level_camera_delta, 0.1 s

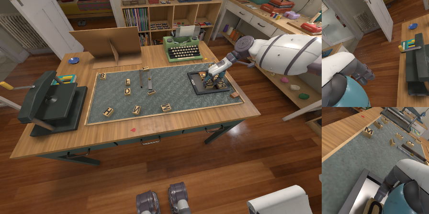R 329 521 526, 0 100 0, -99 0 -15, 27, tips 21 25 153, 22 90 154, 9 56 79. L -598 168 15, -1 100 0, 67 0 -75, 119, tips 22 14 152, 30 -130 154, 6 -130 154. Base. Camera 564, 0 84 54, 100 0 0

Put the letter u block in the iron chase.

R499500510500500500485t501511498i502488498m500499501 L500500500 B500500500
